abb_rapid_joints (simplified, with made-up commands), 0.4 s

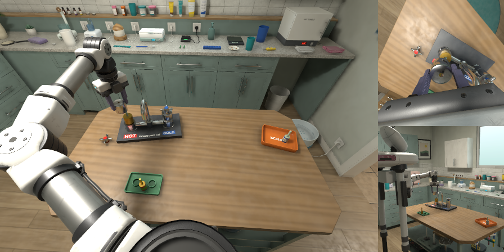R joints -57 97 83 69 86 98 123, 819 240 1030, 1 0 -100, 70 -72 1, 49. Torso joints 667. Base. Head -4 46. Camera 251 -6 1460, 70 -5 -72, -8 -100 0
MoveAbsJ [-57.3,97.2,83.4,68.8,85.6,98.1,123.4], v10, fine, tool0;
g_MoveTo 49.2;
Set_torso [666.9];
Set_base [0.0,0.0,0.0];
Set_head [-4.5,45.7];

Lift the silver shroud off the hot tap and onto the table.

MoveAbsJ [-70.7,93.8,84.5,82.9,86.8,95.4,123.1], v300, fine, tool0;
g_MoveTo 39.3;
